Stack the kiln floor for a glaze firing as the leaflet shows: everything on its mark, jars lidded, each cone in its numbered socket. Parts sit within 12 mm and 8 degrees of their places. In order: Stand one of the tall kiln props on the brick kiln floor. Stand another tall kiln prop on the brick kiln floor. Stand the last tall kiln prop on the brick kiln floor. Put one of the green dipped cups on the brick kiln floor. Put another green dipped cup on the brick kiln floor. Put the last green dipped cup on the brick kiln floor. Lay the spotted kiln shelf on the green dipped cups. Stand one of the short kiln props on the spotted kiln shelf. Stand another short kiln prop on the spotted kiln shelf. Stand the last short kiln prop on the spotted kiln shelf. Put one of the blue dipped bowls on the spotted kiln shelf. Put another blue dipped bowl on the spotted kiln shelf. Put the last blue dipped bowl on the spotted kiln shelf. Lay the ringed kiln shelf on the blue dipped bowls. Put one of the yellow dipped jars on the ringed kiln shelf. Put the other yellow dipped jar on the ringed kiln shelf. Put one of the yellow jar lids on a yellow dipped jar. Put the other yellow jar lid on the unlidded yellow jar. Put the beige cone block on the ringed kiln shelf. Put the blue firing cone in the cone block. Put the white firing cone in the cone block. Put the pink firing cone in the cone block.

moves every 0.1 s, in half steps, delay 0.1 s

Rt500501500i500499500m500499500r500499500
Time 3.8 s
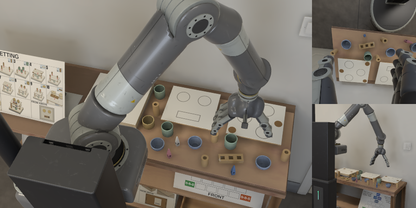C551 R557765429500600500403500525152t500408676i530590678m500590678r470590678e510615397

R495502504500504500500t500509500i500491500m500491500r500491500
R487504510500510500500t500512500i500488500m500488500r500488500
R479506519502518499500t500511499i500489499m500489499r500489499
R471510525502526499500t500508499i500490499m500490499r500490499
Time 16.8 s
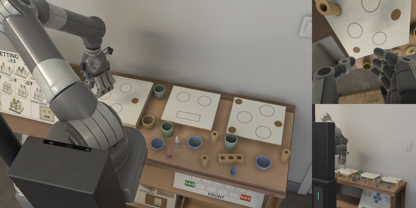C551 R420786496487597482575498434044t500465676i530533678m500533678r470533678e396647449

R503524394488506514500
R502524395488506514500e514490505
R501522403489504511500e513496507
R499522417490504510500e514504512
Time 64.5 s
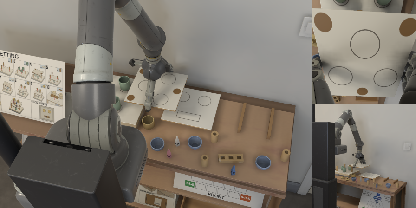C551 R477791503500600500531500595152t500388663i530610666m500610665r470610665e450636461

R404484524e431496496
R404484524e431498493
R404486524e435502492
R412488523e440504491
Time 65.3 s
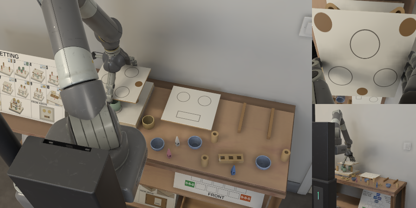C551 R440789512501600499531500595152t500388663i530610666m500610665r470610665e424638458

R472510509
R484510502
hold
hold
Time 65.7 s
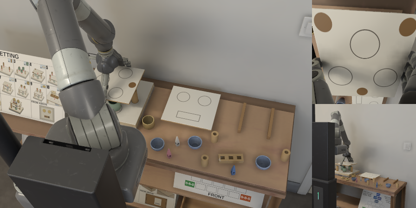C551 R435791513501600499531500595152t500388663i530610666m500610665r470610665e421641459

hold
Rm500492505
R500498500
R500508500501500502500
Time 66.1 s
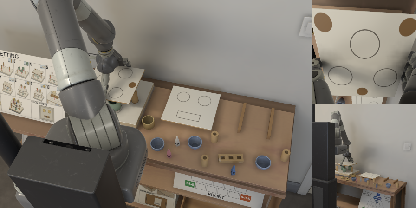C551 R436791513500600500530500595152t500388663i530610666m500610665r470610665e422641459

R500518500
R500520500
R497516500
R499510498
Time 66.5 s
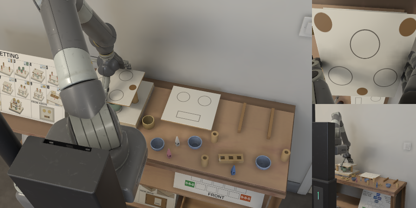C551 R435796513500600500530500595152t500388663i530610666m500610665r470610665e422644461

R502510499t500514507i500490505m500494503r500493504
Rt500504503i500497502m500498501r500498501
Rt500499499i500501499m500501499r500501499
Rt500498498i500502498m500502498r500503498
Rt500498497i500503497m500504497r500504497
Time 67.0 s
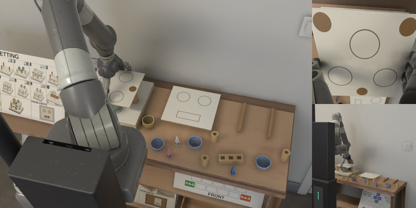C551 R435798513500600500530500595152t500386661i530611664m500612664r470611664e423645461

Rt500496496i500505497m500505497r500505497
Rt500495496i500508496m500507496r500506497
Ri500506497
R500498500t500497498
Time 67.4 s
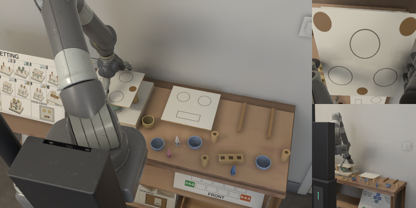C551 R435798513500600500530500595152t500382657i530619660m500618660r470618660e423645461

R500480500
R502458499t500504504i500495503m500495503r500495503
R503438498t500512511i500487509m500487509r500487509
R509426495t500513511m500487509
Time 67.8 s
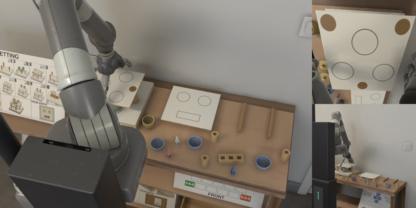C551 R436789513500600501531500595152t500384660i530614663m500614663r470614663e423639458

R532428483t500515511i500490507m500489507r500490507
R562440469t500517511i500490506m500489507r500489507
R585464459498502501500t500514509i500484509m500486508r500485509
R594488455t500512506i500486508m500488507r500486508
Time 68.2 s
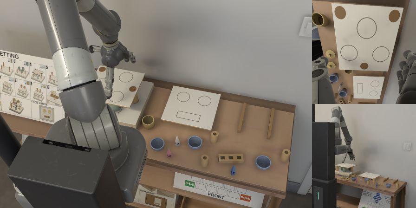C551 R448776507499600501531499595152t500401672i530600672m500599673r470600673e430627451

R596504453497502500500t500512503i500488506m500489505r500487505e551486501
R596510453499502498500t500510502i500490503m500491503r500488502
R594512455t500503501i500489501m500489502r500488501
R596512453t500496500i500487500m500486501r500488500
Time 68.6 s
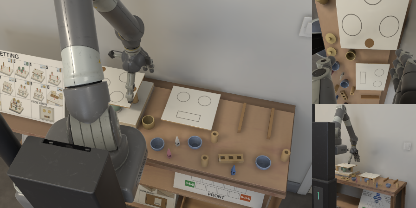C551 R469778497500600500532500595150t500413676i530585678m500586678r470583678e444625452

R598514454500502500500i500489500m500488500r500488500
R594514455t500505500i500489500m500489500r500489500
R594514452t500512500i500488500m500489500r500489500
R596514453499502498500t500512500i500488500m500489500r500488500
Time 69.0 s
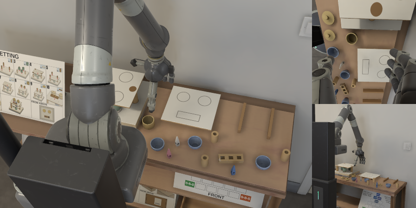C551 R490781487499600500532500595133t500414677i530570678m500571678r470569678e461625451

R596514453t500511500i500489500m500489500r500488500
R596512453t500511500i500488500m500489500r500488500
R596512453t500511500i500488500m500489500r500488500e569512487
R596514453500502500500t500511499i500488500m500489500r500488500e567516486
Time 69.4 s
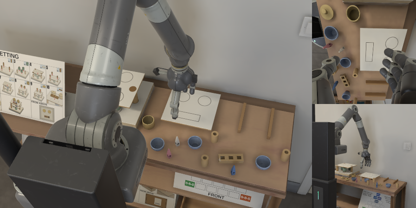C551 R512784477500600500533500594107t500427677i530556678m500557678r470554678e476627449

R596514453t500512499i500488500m500489500r500488500e568516483
R596512453t500512499i500488500m500488500r500488500
R596512453502502499500t500512500i500488500m500488500r500488500
R596514453t500512500i500488500m500488500r500489500
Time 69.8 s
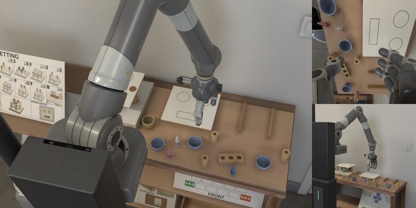C551 R533787467499600500534500594080t500440676i530542678m500544678r470540678e492631445

R596514453t500512500i500495500m500489500r500495500
R594514452499502498500t500512500i500495500m500494500r500496500
R594514455t500512500i500497500m500496500
R594514455t500512500
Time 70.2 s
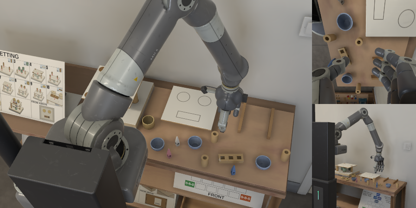C551 R555791457500600500535500594058t500453676i530535678m500534678r470534678e506637439

R594512452500502500500t500508500i500499500
R596512453t500505499i500496499m500496499r500497499e550536473
R596514453t500503500i500499500m500500499r500500499e549540475
R596514453t500505499i500497499m500498499r500498499e551544471
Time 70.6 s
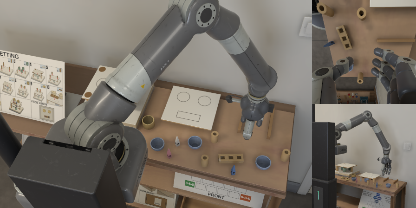C551 R576794447499600499536501593047t500461676i530532678m500531678r470531678e518646433

R594514455502502499500t500513497i500495499m500495499r500495499e550544466
R593516453t500502500i500501500m500500501r500500501e547548466
R585516456t500500501m500502501r500502501
R573516463r500504501
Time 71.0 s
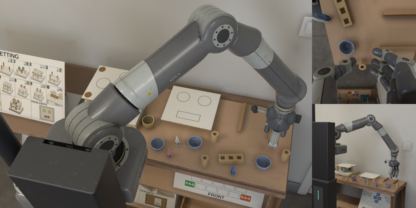C551 R596797437499600500537501593041t500467675i530531678m500531678r470531678e529657426

R555516473500502497500
R538518481
R519510492
R506502498
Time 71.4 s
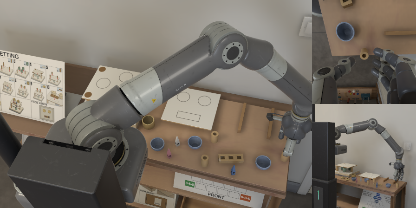C551 R605801433500600500538500593044t500465676i530532678m500532678r470533678e533664423

R500500500
hold
R500504500
R500520500
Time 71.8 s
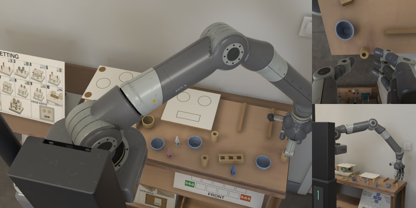C551 R606801432500600500538500593044t500465676i530532678m500532678r470533678e533664422

R499540498
R499548498
R500548500
R500538503
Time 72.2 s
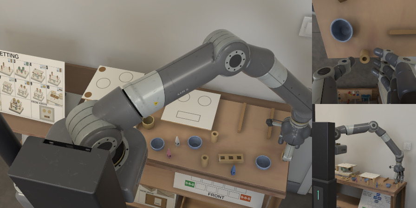C551 R605811432500600500538500593044t500465676i530532678m500532678r470533678e535672422

R498526501
R500514500
hold
hold
